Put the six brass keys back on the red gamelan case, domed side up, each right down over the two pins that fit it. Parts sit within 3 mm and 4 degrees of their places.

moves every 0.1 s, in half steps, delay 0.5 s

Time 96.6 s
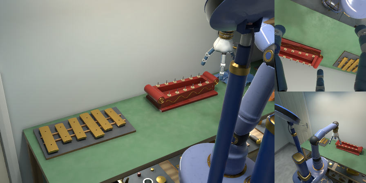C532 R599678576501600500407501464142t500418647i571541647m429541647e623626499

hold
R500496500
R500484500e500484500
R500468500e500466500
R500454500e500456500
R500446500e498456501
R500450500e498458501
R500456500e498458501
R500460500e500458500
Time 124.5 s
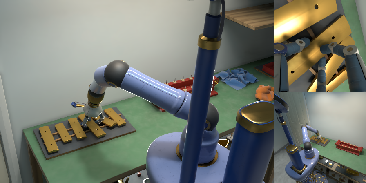C532 R453760583482593531552483584032t500467646i508505638m476518646e489649505

hold
R502490499
Rt499527488i501499500m522471482
hold
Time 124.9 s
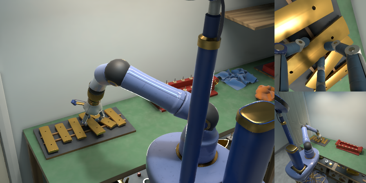C532 R453758583482593531552482584038t500467646i514509644m475517646e489648504

R502490499t499527488i502500501
R500482500
R502474499
R502468499
R508460503
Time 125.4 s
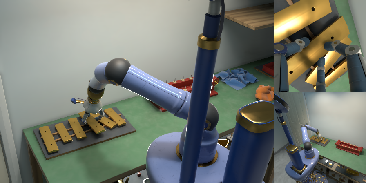C532 R453755583482593531552482584038t500467646i514509643m475517646e490646503

R519450509
R536448520e518470501
R554454532500502500500
R569464541t499527488i501499500
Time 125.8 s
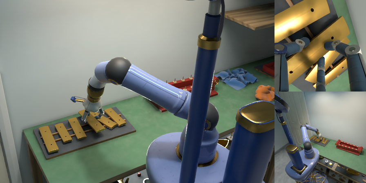C532 R453753583482593531552482584038t500467646i515509644m475517646e490645503

R577470546500502500500
R582474546500502500500
R583478548500502500500
R583478548500502500500e532480541
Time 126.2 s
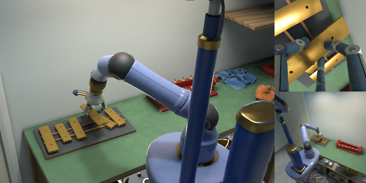C532 R457744585482593531552482584038t500467646i515509644m475517646e493639502

R583476548500502500500e531482539
R582476546500504500500e534484540
R583476548e536486541
R583480548500502500500e534490540
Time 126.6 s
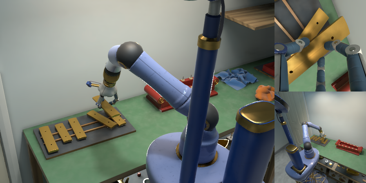C532 R472738595482593532553482583038t500467646i515509643m475517646e500632510

R583480548502502499500e534492540
R583482548502502499500e535496542
R583486548501502502500e535500544
R583490548501502502500e534506546
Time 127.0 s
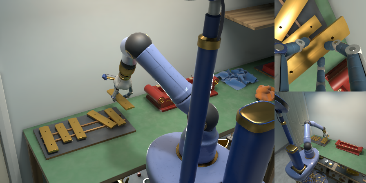C532 R487735604482593532554482582038t500467646i515509643m475517646e507628519

R583494548502502499500e534508545
R583494548502502499500e534512546
R584494547e536514546
R584494546500502500500e538516545
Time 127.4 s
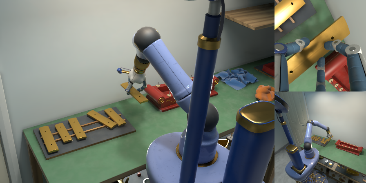C532 R507731616482592534556481581038t500467646i515509643m475517646e515626528

R579494545e538518545
R571494542502502499500e534520540
R559496534e528518532
R547496524
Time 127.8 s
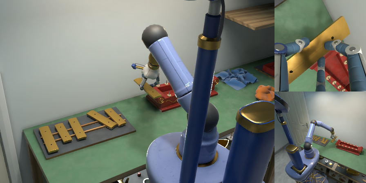C532 R522731625482592535557481580038t500467646i515509643m475517646e522628538

R536498520
R525498513
hold
hold
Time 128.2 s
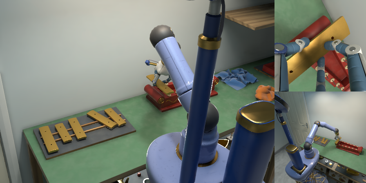C532 R539730636482592535558482580038t500467646i515509643m475517646e530632547

hold
hold
R498504505
R492512512497500499500
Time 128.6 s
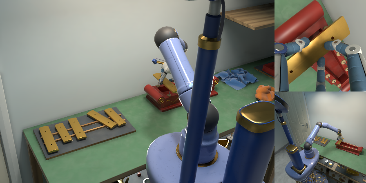C532 R549731642482592535558481579038t500467646i515509643m475517646e535635552

R487516516497498499500
R489518515
R493518509499500498500
R496518506
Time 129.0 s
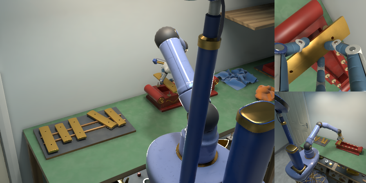C532 R549731642482592536558481579038t500467646i515509643m475517646e535635552

R496508502
hold
R501494497
hold
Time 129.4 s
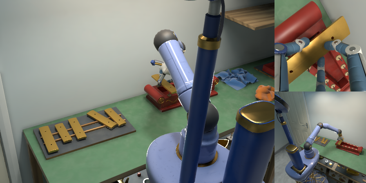C532 R547735645482592534557481580038t500467646i516509643m475517646e534639555

hold
hold
hold
R501494497
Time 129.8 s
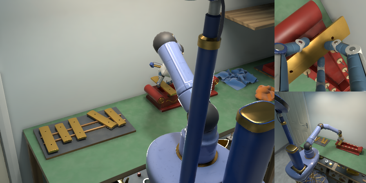C532 R546739646483592534557481580038t500467646i516509643m475517646e534641556

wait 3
R501498497
R501504497497498499500
R501506497
R500504500497500503500
R502504499496500506500
R504504498496500506500
R504504498494500507500
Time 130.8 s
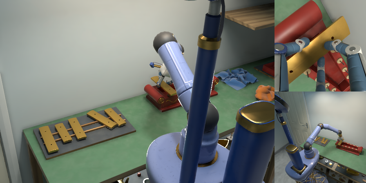C532 R547739646483592534557481580038t500467646i516509643m475517646e534641556

R502504499495500509500
R502504499497500508500
R502502499498500505500
R501500497
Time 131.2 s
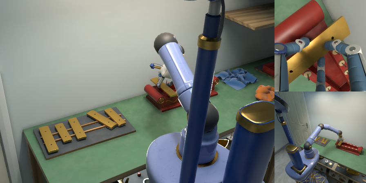C532 R546741646480593532557484580038t500467646i516509643m475517646e535643558

R501500497498500501500
R501500497
R502498499
hold
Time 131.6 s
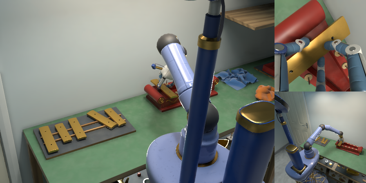C532 R547743646475592530558490581038t500467646i516509643m475517646e538645560

hold
Rt499524490i500500501m524475484
R502498499t500511496m510487495
R502496499t500499500i501500500m500500501
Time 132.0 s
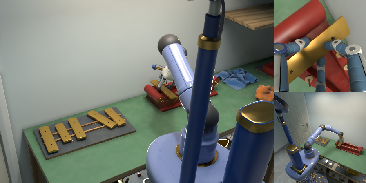C532 R547744646474592529558491581038t500467646i516509643m475517646e539646561

R502492499t500499500i501501500m499500500
R502484499t500499500i502501500m499501500
R501476497t500501500i501501500m500500499
R496460495t500499500i503502500m498500500e490482487
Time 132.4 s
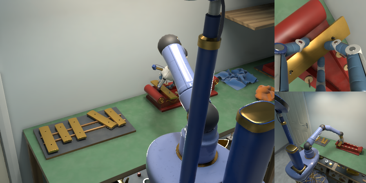C532 R547745646474592529558491581038t500467646i516509644m475517646e539646561

R485446491t500494500i514508502m493502500
R459454474t500495500i515509502
R432470455t500498500i513508502
R412486443
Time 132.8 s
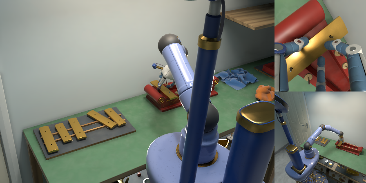C532 R547743646474592529558491581042t500465646i517509644m474518646e539645561

R407492441499500498500i504502501e445468445
R407496441e444474443
R406496439499500498500e450476443
R408498439499500498500e455480443
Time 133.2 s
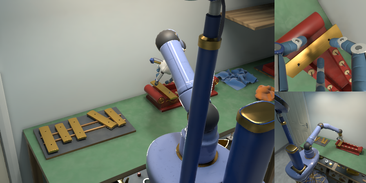C532 R543734644474592529558491581055t500461646i526515645m469519646e536639556

R407498441e457484442
R407498441499500498500
R406498439501500497500
R406498439501500497500
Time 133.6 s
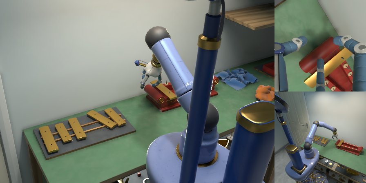C532 R521732630475592530558490581061t500461647i533519647m467520646e525632544

R406498439498500496500
R406500439e456510440
R408502439499500498500e456514440
R408508439501498497500e457518442
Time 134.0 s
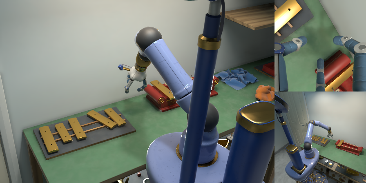C532 R502731617476592530558489580062t500461647i534519647m467520646e516628531

R407512441e458524446
R407516441501500497500
R408518440
R408518440499500498500
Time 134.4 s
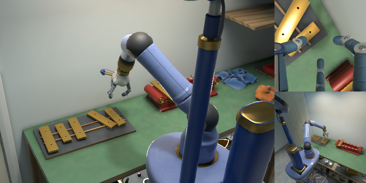C532 R484731605478593530558488580062t500461647i534519647m467520646e507628519

R408518440499500498500
R408520440501500497500
R408520440e468552455
R408518440e471556460
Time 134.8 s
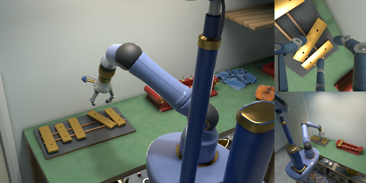C532 R462734591480593531558485580062t500461647i534519647m467520646e498633506

R408518440502498499500
R408520440501498497500
R409520442
R411524446500500500500
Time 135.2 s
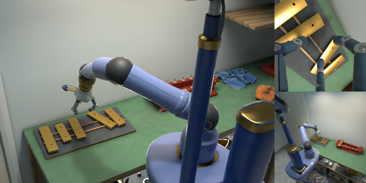C532 R442738578482593531558484580062t500461647i534519647m467520646e491642496

R416528448
R438534461
R461536475
R481522491
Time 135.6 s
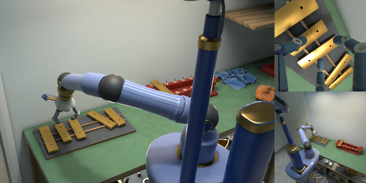C532 R422742565484594532557483580062t500461647i534519647m467520646e485655489

hold
hold
R502498499500500500500
R500500500
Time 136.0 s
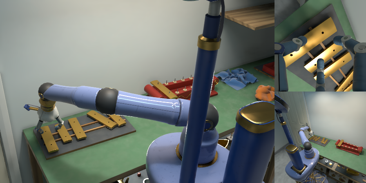C532 R408748556485594532557482580062t500461647i534519647m467520646e482668490

hold
hold
hold
hold
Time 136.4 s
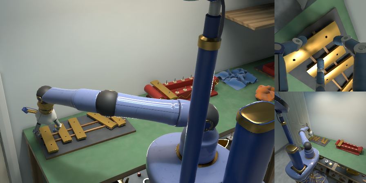C532 R405751555484593532557483580062t500461647i534519647m467520646e481671491

hold
R501500502
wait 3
R503514501
R503530503
R502536504500502500500
R501534502
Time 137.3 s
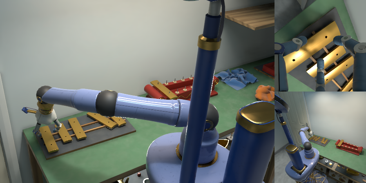C532 R405751555484594532557483580062t500461647i534519647m467520646e481672491

R501528502
R500522500
R500510500
hold
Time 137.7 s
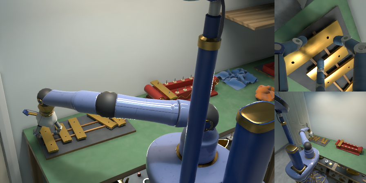C532 R406754555484594532557482580062t500461647i534519647m467520646e481673491

hold
Rt500503500i497499500m502498500
Rt500505500i495498500m504497500
hold
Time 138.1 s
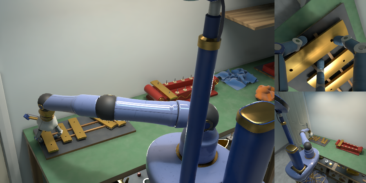C532 R406761556485594532558482580062t500461647i534519647m467520646e481677493

R500500500t500505500i496497500m504497500
Rt500502499i497498499m502498499
Rt500510497i488493496m511493496
Rt500517494i479488491m520488491
Rt500522491i474485487m527484487
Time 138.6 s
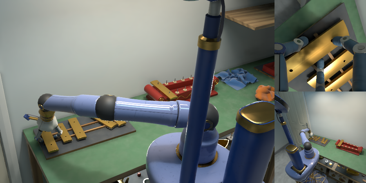C532 R406761556484594532558483580055t500464647i531518647m469518646e481677493

Rt500522491i481488491
Rt500525490i491494498m526480486
Rt500525490i504502506m524475485
Ri508505508m523473484
Rt500523491m522471484
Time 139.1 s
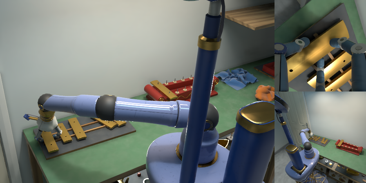C532 R406761556484593532558482580046t500467646i523514644m473517646e481677493

R501498502m520471485
R501492502i509506508m519470484
R500482500t499524490i510507508m519469483
R500470500
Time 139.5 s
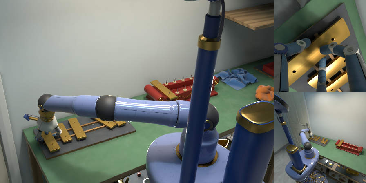C532 R406761555484593532558483580030t500470646i507504636m477520646e481677492

R503458501i503502502m520470483e501482491
R516450508i498499500e503466486
R533442517
R554446532
R570458543500500500500t499525489i500499500m522472483
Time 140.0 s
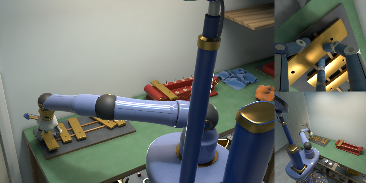C532 R406760556484593532558482580034t500469646i511508642m475518646e481676492

R582472551
R584476552
R587478553t499525489i502499500e516452513
R585476554502500499500
